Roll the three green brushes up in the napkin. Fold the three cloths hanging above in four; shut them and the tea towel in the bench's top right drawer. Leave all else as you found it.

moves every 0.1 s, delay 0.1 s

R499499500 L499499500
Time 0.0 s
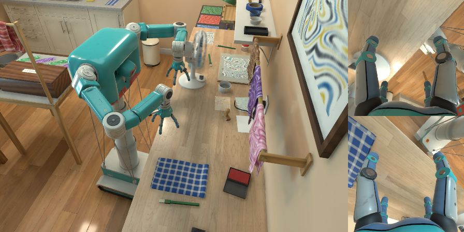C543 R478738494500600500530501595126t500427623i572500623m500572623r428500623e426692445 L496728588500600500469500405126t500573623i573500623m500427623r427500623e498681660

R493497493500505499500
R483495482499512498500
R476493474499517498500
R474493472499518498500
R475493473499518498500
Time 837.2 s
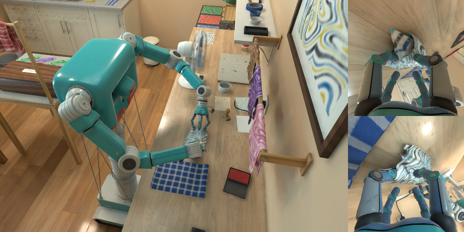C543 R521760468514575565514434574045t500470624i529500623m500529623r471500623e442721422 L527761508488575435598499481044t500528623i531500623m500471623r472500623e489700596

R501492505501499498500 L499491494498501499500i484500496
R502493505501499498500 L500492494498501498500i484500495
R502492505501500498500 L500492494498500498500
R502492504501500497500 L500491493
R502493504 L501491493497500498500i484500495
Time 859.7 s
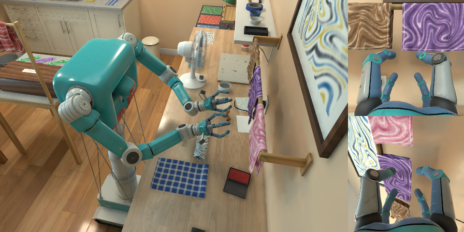C543 R551701456587453483546562563057t500465623i535500623m500536623r465500623e441723430 L560704503587454482454437437057t500535623i535500624m500464623r465500623e481714576

L498498501
R501498500t500503500i497500500m500497500r503500500 L501498501500500500500t500499500i499500500m500501500r501500500
R509495498500500497500t500504499i494500499m500494499r506500499 L510493499500500498500t500495499i493500499m500506499r507500499
R517492496499500495500t500502500i498500500m500498500r502500500 L518487496499500495500t500497500i497500500m500503500r503500500
R521491495499500494500t500504499i494500499m500495499r506500499 L522485493499500494500t500495499i493500499m500507499r507500499
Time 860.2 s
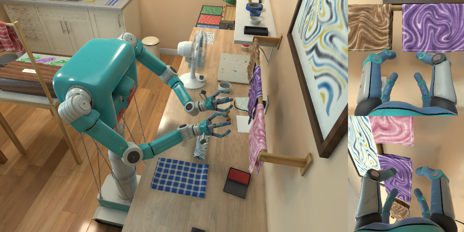C543 R552700456586452483547562563053t500467623i533500623m500533623r467500623e443722430 L562703503586452482453438437055t500534623i534500623m500466623r466500623e482713575

R521491495499500494500t500500501i501500500m500501500r499500500 L523486493499500494500t500501500i501500500m500499500r499500500
R520490495499500494500 L523485494498500494500
R519490495499500495500 L521485495498500494500
R516492496499500496500t500499500 L517489496499500496500
R513494497 L513493497500500498500
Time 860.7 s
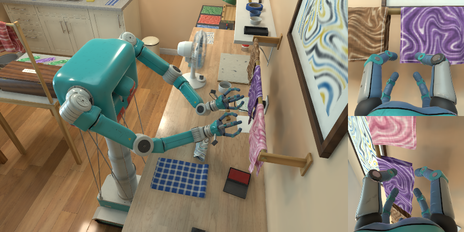C543 R563695453580442483554557562051t500468624i532500623m500532623r468500623e455710435 L574696500580442484446442439052t500533623i532500623m500468623r468500623e488705562

R511496498500500499500 L511495498500500499500
R510496499500500499500 L511495497499500498500
R509497499 L512497497
R505496499500500499500e511473532 L510495498500500499500
R501495499e507481523 Le494488474
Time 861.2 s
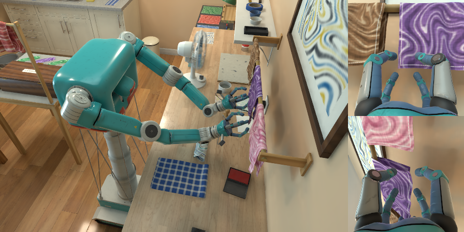C543 R570693451578439484556556561052t500467623i532500623m500533623r468500623e463698445 L582694498578439484444444439052t500533623i532500623m500467623r468500623e488697547

Re502493509 L500496502
hold
hold
hold
Re500500502
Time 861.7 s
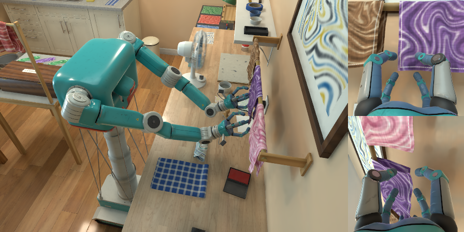C543 R571692451578439484556555561052t500467623i532500623m500533623r468500623e464693451 L583693498577439484443444439052t500533623i532500623m500467623r468500623e486694541

Re501498504 Le498499494
Re501498505 L499499500e497498490
hold
hold
R498499500499500500500e500499503
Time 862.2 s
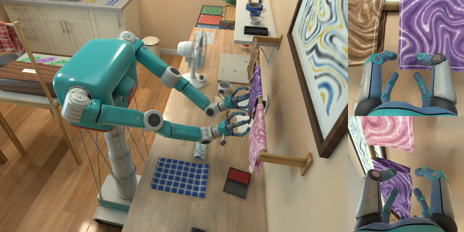C543 R571692451577439484556555561052t500467623i532500623m500533623r468500623e465692452 L583693498578439484444444439052t500533623i532500623m500467623r468500623e486694539

Re500499503
R499498501
hold
hold
hold
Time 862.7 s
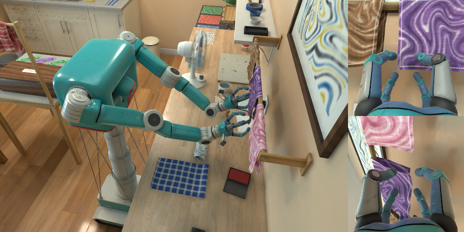C543 R571692451578439484556556561052t500467623i532500623m500533623r468500623e465692452 L583693498578439484444444439052t500533623i532500623m500467623r468500623e486694539

R502499501501500502500e497511483 L499499501500500502500e507507520
R504497500501500504500e494520469 L499498501500500503500e511512536
R504496498501501505500e495517473 L498497502501500504500e509511533
R504495499501500505500e497508485 L497496500501500504500
R504495500501500505500 L498496500501500504500
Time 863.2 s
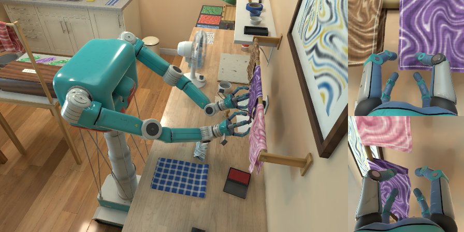C543 R573692451580443483554558561052t500467623i532500623m500533623r467500623e463698444 L584693498580442484446442439052t500533623i532500623m500467623r468500623e489697550

R504496500500500504500t500503499i497500500m500497500r503500500 L498497500501500504500t500497500i497500500m500503500r503500500
R502494500500500502500t500504499i496500499m500496499r504500499 L499495500i495500499m500504499r505500499
R501492500t500503500i498500500m500498500r502500500 L499493500i498500500m500502500r502500500
R499492500t500503499i496500499m500496499r504500499 L499491500t500497499i495500499m500504499r504500499
R499492500t500507498i490500497m500490497r510500497 L499491500t500493498i490500497m500510497r510500497
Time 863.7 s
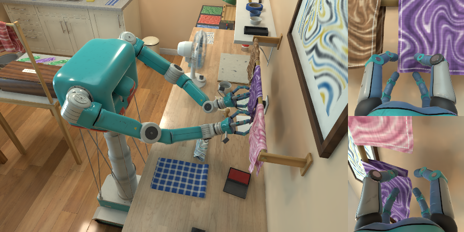C543 R575690451584448483550560562046t500470623i530500622m500530622r470500622e463699441 L583692498583447484449440438047t500530623i529500623m500470622r471500623e490699556

R499492500500500499500t500501500i499500500m500499500r501500500 L499491501t500500501i501500501m500500501r499500501
R499492500t500503500i496500500m500496500r504500500 L499491500t500502501i504500501
R499494500t500503500i496500500m500496500r504500500
Rt500496501i504500501m500504501r496500501 L499497500
Rm500506502 Lr499500500
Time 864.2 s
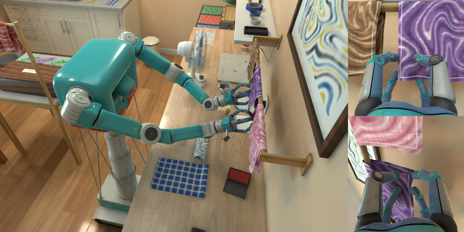C543 R575687451583447483551560562035t500476622i524500622m500524621r476500622e463698439 L584688498583447484449440438044t500529623i529500623m500471623r471500623e491698557

Rt500495501
Ri503500501r497500501
hold
hold
R498498501
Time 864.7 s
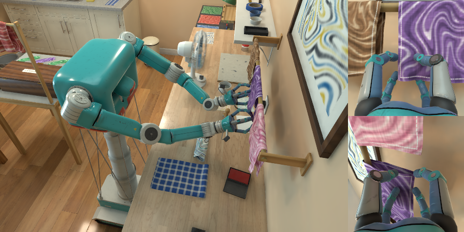C543 R575687451583447483551560562045t500470623i529500623m500529623r471500623e463698439 L584688498583447484449440438045t500529623i530500623m500471623r470500623e491698557

hold
hold
hold
hold
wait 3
R499497500e500505498 Le501504503
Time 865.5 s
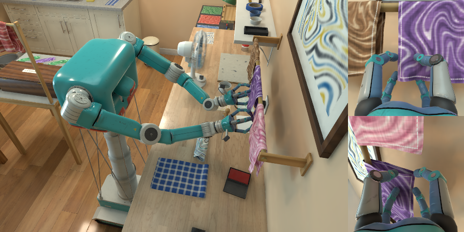C543 R575687451583447483551560562045t500470623i529500623m500529623r471500623e463699439 L584688498583447484449440438045t500529623i530500623m500471623r470500623e491698557

Re499510495 L499497501e502508506
Re499514494 L499497501e503510507
Re499515494 Le503512507
Re499518494 L499498500500500500500e503514506
Re500519494 L499498500e504515507
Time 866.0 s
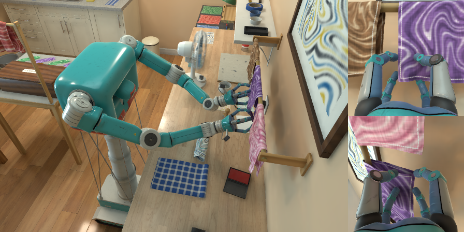C543 R575687451583447483551560562045t500470623i529500623m500529623r471500623e463704437 L584688498583447484449440438045t500529623i530500623m500471623r470500623e492702560

Re500519494 Le504515507
Re501519495 Le504516506
Re501518497 Le503515505
Re501516498 Le503513504
Re501514498 Le503511503
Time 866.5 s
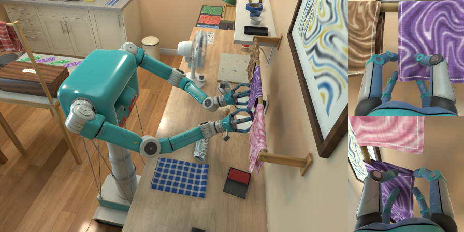C543 R575687451583447483551560562045t500470623i529500623m500529623r471500623e463714434 L584688498583447483449440438045t500529623i530500623m500471623r470500623e494710563

R499499500e501511498 L498499500e502510503
Re501508499 Le501507502
L499499501
hold
hold
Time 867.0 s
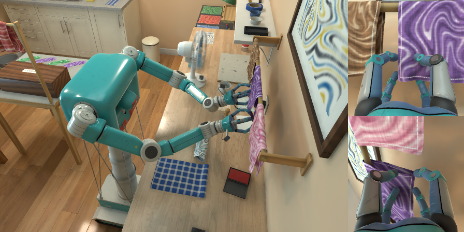C543 R575687451583447483551560562045t500470623i529500623m500529623r471500623e463720433 L584688498583447484449440438045t500529623i530500623m500471623r470500623e495714564

R498499500
hold
hold
hold
hold
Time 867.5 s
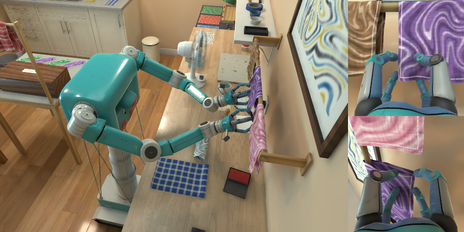C543 R575687451583447483551560562045t500470623i529500623m500529623r471500623e463720433 L584688498583447484449440438045t500529623i530500623m500471623r470500623e495714564

hold
R498504500499500498500t500498500i502500500m500502500r498500500
R498508500499500496500
R498510500499500495500i502500500m500502500
R497509501499500495500t500498500i502500500m500502500r498500500
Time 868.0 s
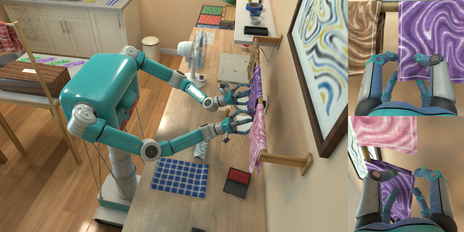C543 R575690450581444483553559561049t500469623i531500623m500531623r469500623e463719434 L584688498583447484449440438045t500529623i530500623m500471623r470500623e495714564

R498509500499500494500
R500507500499500493500
R501507500499500493500
R500506501498500494500
R498502501499500496500
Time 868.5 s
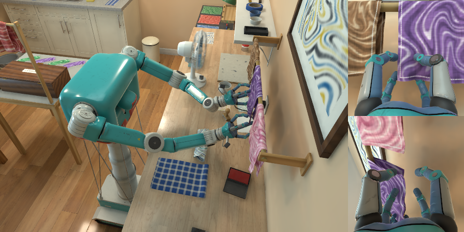C543 R575695450574435485560553560052t500467623i532500623m500532623r468500623e466714440 L584688498583447484449440438045t500529623i530500623m500471623r470500623e495714564

R498498500
R499498500
hold
hold
hold
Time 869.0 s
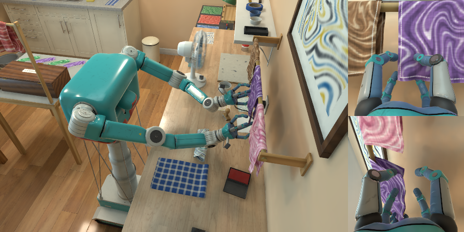C543 R575695450572433485561552560052t500467623i532500623m500532623r468500623e467710445 L584688498583447484449440438045t500529623i530500623m500471623r470500623e495714564

hold
hold
R498495500i499500500m500498500r501500500
R498492500t500501500m500499500
R498490499
R499489501
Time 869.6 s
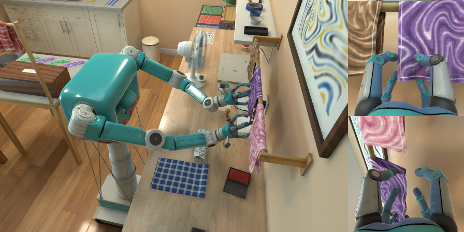C543 R574693450573433485561552560050t500468623i532500623m500532623r468500623e467712443 L584688498583447484449440438045t500529623i530500623m500471623r470500623e495714564

R499490500
R498491500t500503500i497500500m500497500r503500500
R498492500i495500499m500494499r505500499
R498492501500500501500i498500500m500498500r502500500
R497491501t500504499i494500498m500494498r506500498
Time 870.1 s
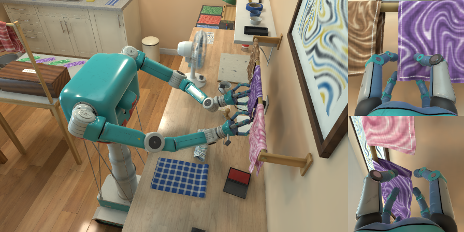C543 R574689451573433485561552560044t500471623i529500623m500528623r471500623e467713439 L584688498583447484449440438045t500529623i530500623m500471623r470500623e495714564

R497492500500500501500t500501500i500500501m500501500r500500501
R498495500r499500500
Ri502500501r498500501
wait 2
Rt500502500i498500500m500498500r502500500 Lt500497500i497500500m500503500r503500500
R498497500500500501500t500503499i494500498m500495499r506500498 L498499499500500499500t500497499i495500499m500506498r506500498
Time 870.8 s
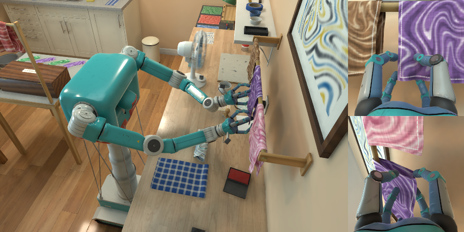C543 R574687451574434485560553560043t500472623i528500623m500528623r471500623e466714436 L584688498583447484449440438045t500529623i530500623m500471623r470500623e495714564

Rt500503500i496500500m500497500r503500500 Lt500497500i497500500m500504500r503500500
R499498500500500502500t500502500i496500499m500497499r504500499 L498499499500501498500t500496500i496500500m500505500r504500500
Rt500507498i489500497m500490497r510500497 Li496500501r503500501
R499498500501500501500t500513495i482500492m500482493r518500492 L499499501499500498500t500496500m500505500r504500500
R498498500501500502500t500513495i483500492m500483493r517500492 Lt500496500i495500500m500505500r505500500
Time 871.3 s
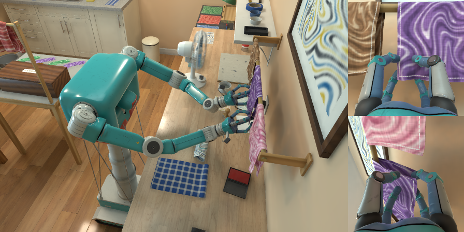C543 R574687451575436485558555560033t500477622i521500622m500523622r478500622e465715435 L583688497582445483447441438034t500524623i524500623m500477623r476500623e495714564

Rt500509497i488500495m500488495r512500495 L498498500500500499500t500496500i494500500m500505500r505500500
R498498500500500501500t500505499m500493498r507500498 L497498500500500498500t500496500i494500500m500505500r505500500
R499498501500500501500t500504499i495500499m500494498 Lt500496500i495500500m500505500r505500500
R499498500500500502500t500505499i494500498m500493498r507500498 L498499500500500498500t500496500i494500500m500505500r505500500
Rt500505498i493500497m500492497r508500497 Lt500496500i494500500m500505500r505500500
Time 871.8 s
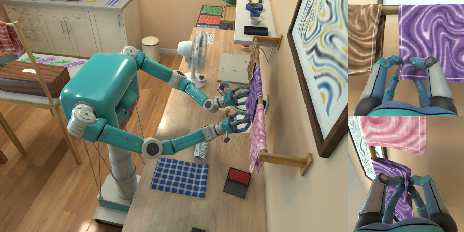C543 R574687451577438484557556560007t500488619i507500617m500509618r492500617e465717434 L583689498580443484446442439021t500518623i517500624m500483623r482500623e495714563

R498499500501500501500t500506497 L498499500t500496501m500504500r505500500
Rt500507497i492500496m500491495r509500495 Lt500496501i495500500m500505500r506500500
L499500500t500495500
R499499501500500501500i491500496m500490495r509500495 Lt500496498i494500497m500506497r505500497
Rr510500495 L499499500t500491495i486500492m500513493r513500493
